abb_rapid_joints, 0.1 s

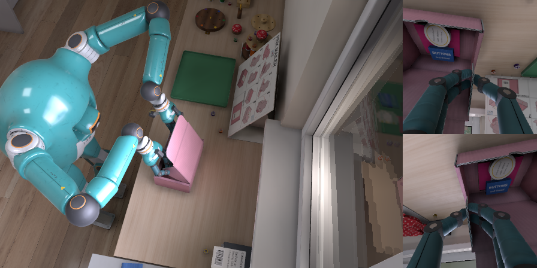R joints 111 58 -80 123 69 -83 9, 498 -96 968, 50 -2 -87, 11 99 4, 0, tips 0 -10 145, 12 4 146, -12 5 146. L joints 128 58 -101 123 72 -67 11, 502 91 964, 50 -1 -87, -4 100 -4, 0, tips 0 11 145, 12 -3 145, -12 -4 146. Torso joints 434. Base. Camera 725 -656 2234, -10 50 -86, 97 24 3
T_ROB_R: MoveAbsJ [111.0,58.3,-80.1,123.0,68.5,-83.4,9.0], vmax, fine, tool0;
T_ROB_R: g_MoveTo 0.0;
T_ROB_R: Set_thumb [0.0,-10.2,144.9];
T_ROB_R: Set_index [11.5,3.9,145.8];
T_ROB_R: Set_middle [-11.5,5.4,145.6];
T_ROB_L: MoveAbsJ [127.9,58.0,-101.4,122.6,72.1,-67.4,10.8], vmax, fine, tool0;
T_ROB_L: g_MoveTo 0.0;
T_ROB_L: Set_thumb [0.0,11.1,145.2];
T_ROB_L: Set_index [11.5,-3.5,144.8];
T_ROB_L: Set_middle [-11.5,-4.4,146.2];
Set_torso [433.8];
Set_base [0.0,0.0,0.0];

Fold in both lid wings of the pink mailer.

T_ROB_R: MoveAbsJ [107.5,56.8,-85.7,133.4,48.5,-87.6,21.2], vmax, fine, tool0;
T_ROB_R: Set_thumb [0.0,3.7,138.3];
T_ROB_R: Set_index [11.5,-4.5,141.7];
T_ROB_R: Set_middle [-11.5,-5.6,140.8];
T_ROB_L: MoveAbsJ [124.1,56.0,-105.0,133.0,49.7,-73.6,28.4], vmax, fine, tool0;
T_ROB_L: Set_thumb [0.0,-2.9,138.9];
T_ROB_L: Set_index [11.5,2.1,142.2];
T_ROB_L: Set_middle [-11.5,8.4,140.6];
Set_torso [432.7];
Set_base [0.1,0.0,0.0];
